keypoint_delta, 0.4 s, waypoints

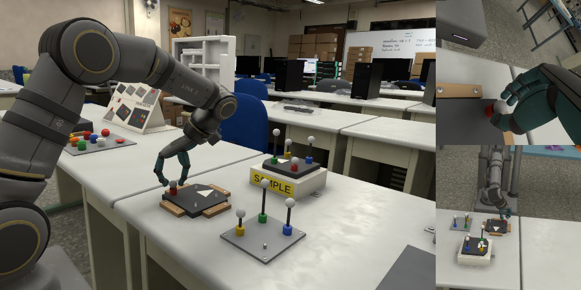R -99 278 649, 0 100 0, -100 0 0, 22, tips 13 23 104, 17 58 105, 4 57 105. Base. Camera 326, 1 28 96, 100 -2 0

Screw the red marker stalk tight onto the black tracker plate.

R500500500490500500511500500t500505500i500495500m500492500 B500500500
